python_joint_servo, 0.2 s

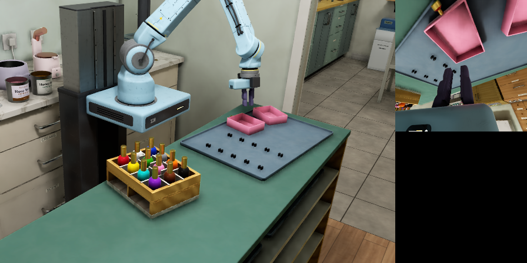R joints -53 35 -45 121 26 32 8, 499 112 991, 19 -11 -98, 51 86 0, 16. Torso joints 580. Base. Camera 1105 -1252 1524, -47 78 -41, 84 54 7
arm.servo_j([-0.917, 0.612, -0.787, 2.109, 0.446, 0.556, 0.145])
arm.gripper.move(0.016)
torso.move(0.580)
base.move(0.000, 0.000, 0.000)

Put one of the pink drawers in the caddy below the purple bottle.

arm.servo_j([-1.056, 0.653, -0.810, 2.081, 0.445, 0.564, 0.260])
